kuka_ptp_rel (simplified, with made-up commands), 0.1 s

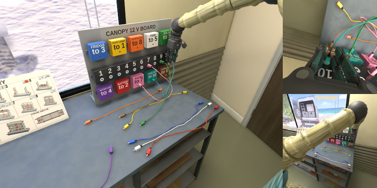R joints 129 45 16 68 -45 -56 1, 863 -659 1059, 16 -2 -99, 12 99 -1, 26. Torso joints 706. Camera 231 162 1439, 64 -54 -55, -66 -75 -3

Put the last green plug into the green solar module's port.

PTP_REL {A1 1.80, A2 0.70, A3 -0.01, A4 1.39, A5 -1.26, A6 -0.71, A7 0.88}
